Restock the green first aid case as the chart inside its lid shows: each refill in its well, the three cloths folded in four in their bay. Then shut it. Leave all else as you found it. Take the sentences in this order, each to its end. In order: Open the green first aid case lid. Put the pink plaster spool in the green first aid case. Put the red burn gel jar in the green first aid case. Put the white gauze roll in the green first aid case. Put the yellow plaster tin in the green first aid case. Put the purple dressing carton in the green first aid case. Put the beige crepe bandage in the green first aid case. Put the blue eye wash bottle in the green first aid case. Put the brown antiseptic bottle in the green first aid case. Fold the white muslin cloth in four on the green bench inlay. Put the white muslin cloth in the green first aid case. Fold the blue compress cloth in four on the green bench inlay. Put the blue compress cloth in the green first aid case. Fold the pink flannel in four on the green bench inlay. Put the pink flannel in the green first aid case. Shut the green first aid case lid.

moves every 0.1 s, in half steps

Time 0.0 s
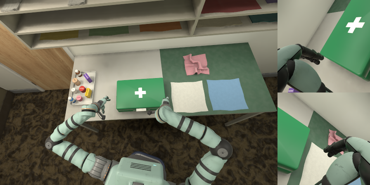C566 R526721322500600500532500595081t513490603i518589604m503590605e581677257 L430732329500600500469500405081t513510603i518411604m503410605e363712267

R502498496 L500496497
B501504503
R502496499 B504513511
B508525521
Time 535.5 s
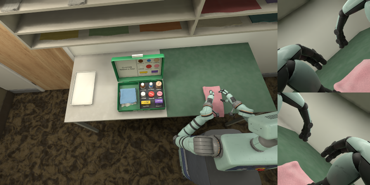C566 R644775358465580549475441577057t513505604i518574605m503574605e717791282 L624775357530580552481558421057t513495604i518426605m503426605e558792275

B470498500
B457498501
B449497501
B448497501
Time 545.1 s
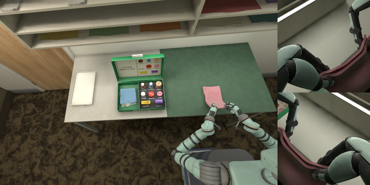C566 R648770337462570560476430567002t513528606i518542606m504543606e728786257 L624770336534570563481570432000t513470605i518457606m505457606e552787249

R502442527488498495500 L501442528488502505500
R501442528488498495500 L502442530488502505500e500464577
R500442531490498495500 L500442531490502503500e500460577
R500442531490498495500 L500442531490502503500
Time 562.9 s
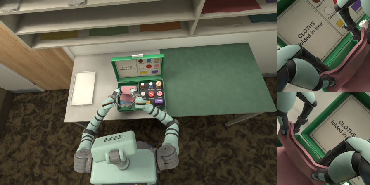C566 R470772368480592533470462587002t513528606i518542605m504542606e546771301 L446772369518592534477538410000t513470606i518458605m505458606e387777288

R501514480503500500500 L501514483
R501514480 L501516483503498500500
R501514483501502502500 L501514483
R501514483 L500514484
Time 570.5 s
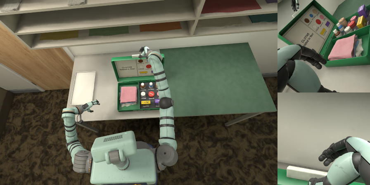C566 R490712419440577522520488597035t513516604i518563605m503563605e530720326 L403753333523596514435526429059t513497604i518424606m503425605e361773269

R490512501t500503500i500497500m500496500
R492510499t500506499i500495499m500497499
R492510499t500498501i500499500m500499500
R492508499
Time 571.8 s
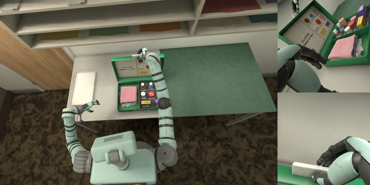C566 R487717421440577522520488597017t513525604i518553605m503556605e528721326 L403753333523596514435526429059t513497604i518424606m503425605e361773269

Ri500496500m500495500
Ri500495500m500495500
Ri500495500m500495500
Ri500495500m500495500
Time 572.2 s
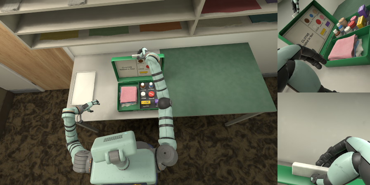C566 R487717421440577522520488597014t513523604i518548605m503550605e528721326 L403753333523596514435526429059t513497604i518424606m503425605e361773269

Ri500495500m500495500
Ri500499500m500495500
Rm500495500
Rt500503500i500497499m500499499
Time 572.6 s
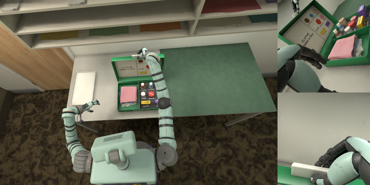C566 R487717421440577522520488597011t513522604i518546606m503545606e528721326 L403753333523596514435526429059t513497604i518424606m503425605e361773269

Rt500510498i500492497m500498498
Rt501517495i499488495m500496497
R502496496t502520493i499487494m500494496
Rt502518494
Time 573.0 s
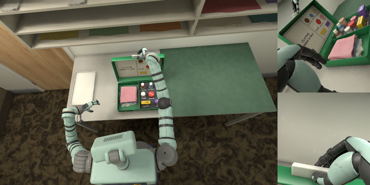C566 R486717421440577522520488597006t513526604i519544605m503545605e528721326 L403753333523596514435526429059t513497604i518424606m503425605e361773269

Rt502518494i498486494m501493497
hold
Rt501519493
hold
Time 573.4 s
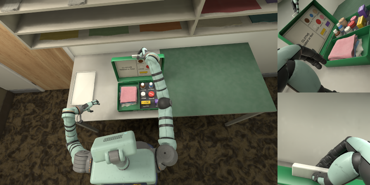C566 R486716421440577522520488597006t512526604i514543605m504544605e528721326 L403753333523596514435526429059t513497604i518424606m503425605e361773269

hold
hold
R505496490501498502500
R506494482501496502500 L502496499
R505492472503494500500
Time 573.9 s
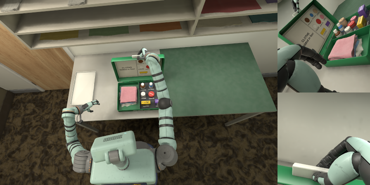C566 R486716419439576521518488598006t512526604i514544605m504544605e529723325 L402753333523596514435526429059t513497604i518424606m503425605e361773269

R506490464504492502500
R506490455507490502500
R507490447508490501500
R507492444511492501500
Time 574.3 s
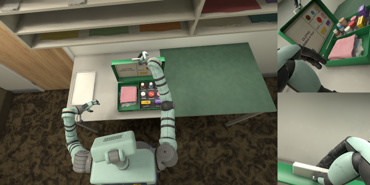C566 R487715410437575521512483598005t512526604i514543605m504544605e535732324 L402753333523596514435526429059t513497604i518424606m503425605e361773269

R506494442514494501500
R506498442514494501500
R507500444515494503500
R507502444517494501500m500496498
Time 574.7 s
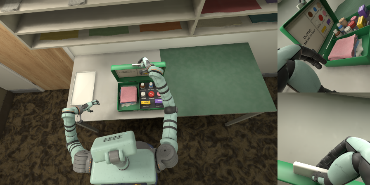C566 R487714398436572528509471595005t512525604i514543605m504543605e541743320 L402753333523596514435526429059t513497604i518424606m503425605e361773269

R506504442516494500500
R507506444516496500500
R507508444516496500500e513546473
R507510444516494500500
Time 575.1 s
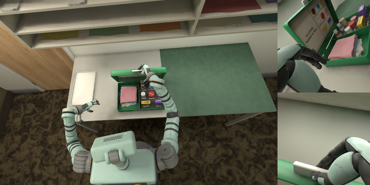C566 R487716387436568535506459591005t512525604i514542605m504543605e545753314 L402753333523596514435526429059t513497604i518424606m503425605e361773269

R507512447516494500500
R507514447516496500500
R507516447516496500500
R507518447517496498500
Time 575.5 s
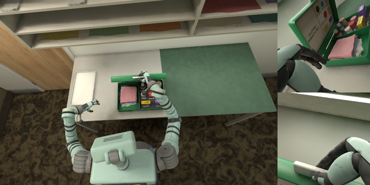C566 R488720375435563542503447585005t512525604i514542605m504543605e549763306 L402753333523596514435526429059t513497604i518424606m503425605e361773269

R507520449517496498500
R507522449516494500500
R507524449516494500500i502486493
R506526452517496498500
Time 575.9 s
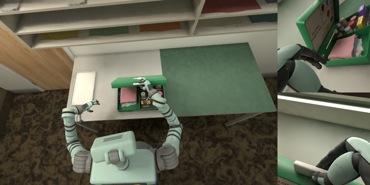C566 R488725365434558548500437577005t512525604i515542605m504543604e552773296 L402753333523596514435526429059t513497604i518424606m503425605e361773269

R506528452517496498500
R506530452517496498500t501520493i500488495m500497499
R506532455517496498500
R505532456517496498500i499490496
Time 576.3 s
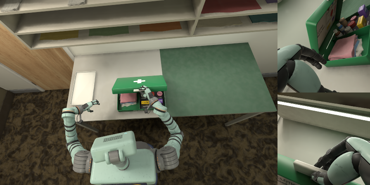C566 R489732356434552554498427568005t513525604i519542605m503543605e554782282 L403753333523596514435526429059t513497604i518424606m503425605e361773269

R503534458517496498500
R505536459517496498500
R504538462516498497500i500488494
R504538465516498497500
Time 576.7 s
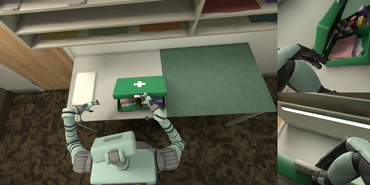C566 R489741348434546559495419558005t513525604i517542605m503544605e556788266 L403753333523596514435526429059t513497604i518424606m503425605e361773269

R505540466517496498500
R503542466517496498500i497491496
R504542468517498496500
R504542470517498496500
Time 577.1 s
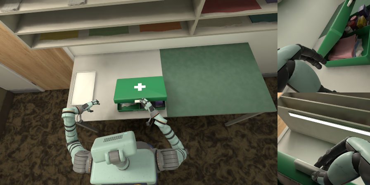C566 R489750341434539564492412547005t513525604i517543605m503544605e560789252 L403753333523596514435526429059t513497604i518424606m503425605e361773270

R503544473516498497500i499488494
R505544475514498498500
R506542479514498498500i501486494
R506536482513498497500
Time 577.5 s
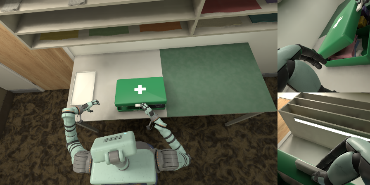C566 R489760336434532568491407535005t512525604i514543605m503544605e564787243 L402753333523596514435526429059t513497604i518424606m503425605e361773270

R505534485513498497500
R505530488510498497500
R505526490509500498500
R505522490507500499500
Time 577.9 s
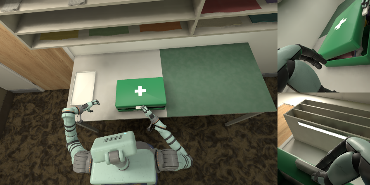C566 R489768334434527570489404527005t512525604i515542605m503544605e565786240 L403753333523596514435526429059t513497604i518424606m503425605e361773270

R505520490506498498500
R505516493506498498500
R505512493504500499500
R505510493
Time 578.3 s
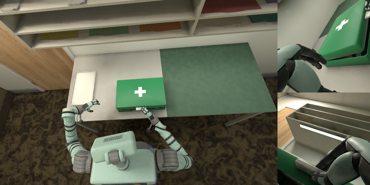C566 R489772333434525571487403522006t512525604i515542605m503544605e566786240 L403753333523596514435526429059t513497604i518424606m503425605e361773270

R505508496502500499500
R505502496502500499500
hold
hold
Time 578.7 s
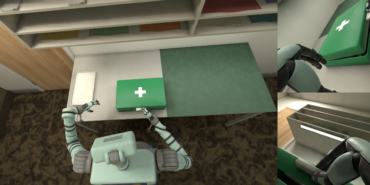C566 R489774333434524571487403521006t512525604i515542605m503544605e566786240 L403753333523596514435526429059t513497604i518424606m503425605e361773270

R505500496500500500500
R505504496502500499500m500498498
R505504496502500499500
R505504496503500500500
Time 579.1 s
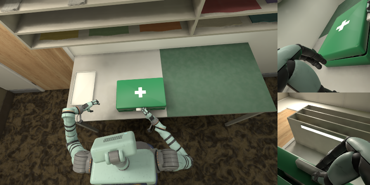C566 R489775333434523572487403519006t512525604i515542605m503544604e566786240 L403753333523596514435526429059t513497604i518424606m503425605e361773270

R505506496503500500500
R505506496502500499500
R505504496502500499500
R505504496502500499500
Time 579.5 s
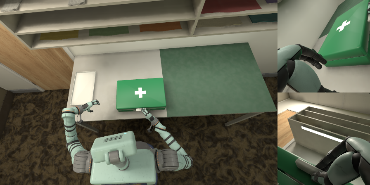C566 R489777333434522572487402517006t512525604i515542605m503544604e565786240 L403753333523596514435526429059t513497604i518424606m503425605e361773270

R505502496502500499500
R505502496
hold
hold
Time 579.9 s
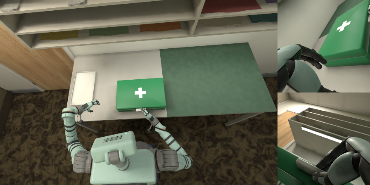C566 R490777332434521572486402516006t512526604i515543605m503545604e565786240 L403753333523596514435526429059t513497604i518424606m503425605e361773270

R504500499t501515495i502488495m500498500
R504502499t500505499i501496499m500499500
Rt500499500i499500500m500500499
Rt500498500i496500499m500501499
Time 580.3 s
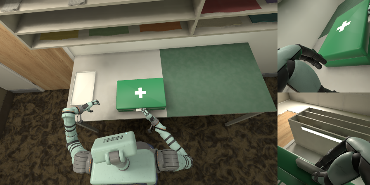C566 R490778332434521572486402516009t512525604i516546606m503546605e565786240 L403753333523596514435526429059t513497604i518424606m503425605e361773270

Rt500497500i498500499m500501499
Rt500497500i499501499m500502500
Rt500495500i499506499m500507500
Rt500492500i500516499m500513500
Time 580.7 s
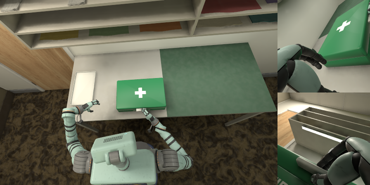C566 R490778332434522572486402516017t512521604i514550605m503551605e566786240 L403753333523596514435526429059t513497604i518424606m503425605e361773270

Rt501495500i501516498m501512500
Rt501499500i503509500m501507500
Ri503501500m501504501
R502498496t501500500i502499501m500504501 Lt500502500i500499500m500499500
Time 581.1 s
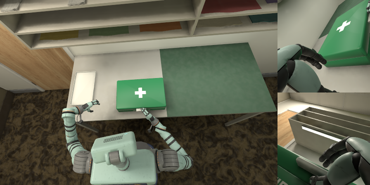C566 R490778332434522572486402516030t513518604i517561605m504560605e566786240 L403753333523596514435526429060t513497604i518424606m503425605e361773270

R505496490m500504501 L499496496
R511494485t500497500i501502500m500504500 L497492490t500504500i500497500m500496500
R516492481m500501500 L494490487t500503500
R517490477t500496500i500504500m500502500 L494490487t500504500i500495500m500495500
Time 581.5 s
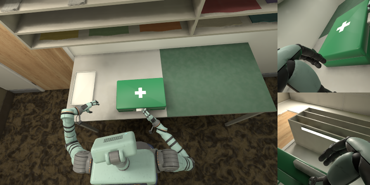C566 R493777329434522572486402517035t513516604i518563605m504564605e567784237 L402752332523596514435526429066t513500604i518422606m503421605e360772268

R520492477t500497500m500502500 L494490487t500503500
R523490478t500495500i500505500m500504500 L494490487t500504500i500496500m500496500
R524490479 L494490487t500503500
R526490481t500495500i500504500m500504500 L494490487t500504500i500496500m500496500
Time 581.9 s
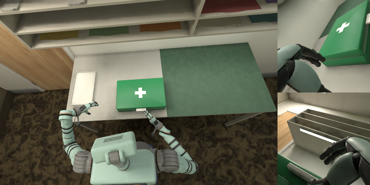C566 R498776324434522572486402517043t513512604i518567605m504567605e571781232 L400750329523596514435526429075t512505604i518417606m503417605e357771267

R527488479i500503500m500504500 L494490487t500503500
R530486480t500496500i500504500m500504500 L494490487t500504499i500496499m500495500
R531488481t500496500i500504500m500504500 L494490487
R533488483t500496500i500504500m500504500 L494490490t500503499i500497499m500496500e499500498
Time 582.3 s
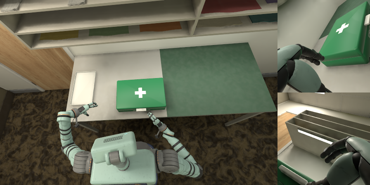C566 R504773320434522572486402517053t513507604i518572605m503572605e576776227 L399748326523596514435526429081t512509604i518412605m503412605e355770265

R533486483t500495500i500504500m500504500 L495492491
R534486487i500504500m500504500 L499494493
R533484490t500495500i500504500m500504500 L499496496
R535482491i500504500m500504500
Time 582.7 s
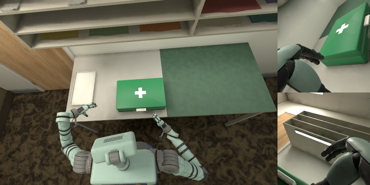C566 R512770318434522572486402517062t512502604i518577605m503577605e581770223 L398748326523596514435526429081t512510603i518411604m503410605e355769264

R536482493499502498500t500495500i500505500m500505500
R536480496495504494500
R537478494492506494500t500495500i500504500m500505500
R540476495488506492500t500496500i500504500
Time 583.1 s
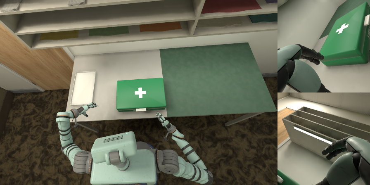C566 R521767317437529573482404522073t512497604i518582605m503582605e586762219 L398748326523596514435526429081t512510603i518411604m503410605e355769264

R539474496487506490500t500495500i500504500m500505500
R540472497485508489500i500504500m500504500
R541470499484508487500t500496499i500504499m500505500
R536474498487508488500t500497499i500503499m500504500
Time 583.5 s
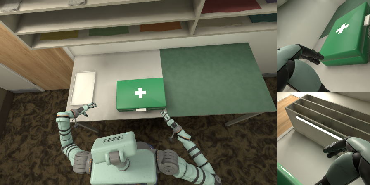C566 R530761316444543571475410535081t512492604i518587605m503587605e591749215 L398748326523596514435526429081t512510603i518411604m503410605e355769264

R528480499489506491500
R517484498492504494500i500503499
hold
hold
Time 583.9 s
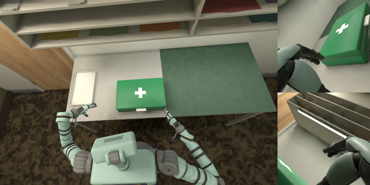C566 R533759317448549570472413540081t512490603i518588605m503589605e593743213 L398748326523596514435526429081t512510603i518411604m503410605e355769264

R502498499
hold
hold
hold
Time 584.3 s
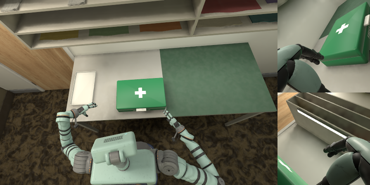C566 R533759317448549570472413540081t512490603i518589604m503589605e593743213 L398748326523596514435526429081t512510603i518411604m503410605e355769264

hold
hold
hold
hold
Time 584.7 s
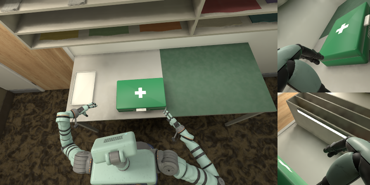C566 R533759317448549570472413540081t512490603i518589604m503589605e593743213 L398748326523596514435526429081t512510603i518411604m503410605e355769264

done
